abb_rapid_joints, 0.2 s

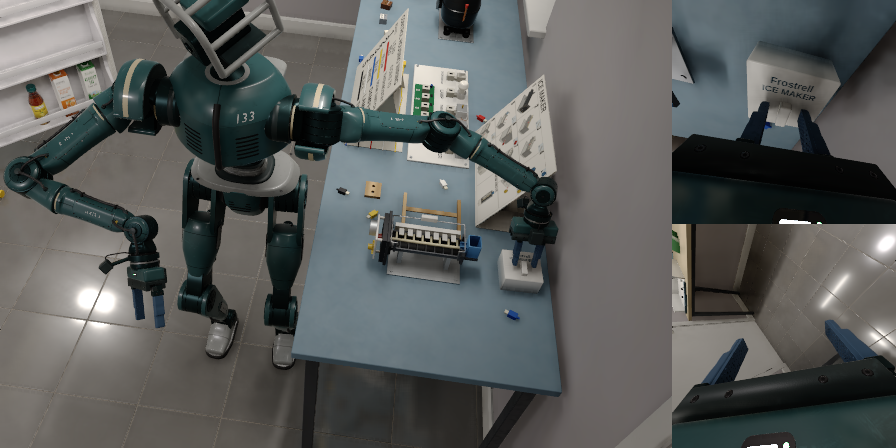R joints 62 44 -89 122 20 -68 -47, 474 -98 111, 68 20 -71, -44 -66 -61, 106. L joints 116 116 -122 44 108 -69 -72, 110 799 75, 35 2 -94, -6 100 0, 41. Torso joints 426. Base. Camera 1168 364 1371, -64 -5 -76, -14 99 6
T_ROB_R: MoveAbsJ [62.3,44.0,-89.0,122.4,20.5,-67.5,-47.3], vmax, fine, tool0;
T_ROB_R: g_MoveTo 106.3;
T_ROB_L: MoveAbsJ [116.0,115.5,-121.7,43.6,108.4,-68.9,-71.5], vmax, fine, tool0;
T_ROB_L: g_MoveTo 40.5;
Set_torso [425.6];
Set_base [0.0,0.0,0.0];

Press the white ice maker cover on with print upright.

T_ROB_L: MoveAbsJ [116.6,115.5,-122.5,43.3,108.4,-68.6,-71.8], vmax, fine, tool0;
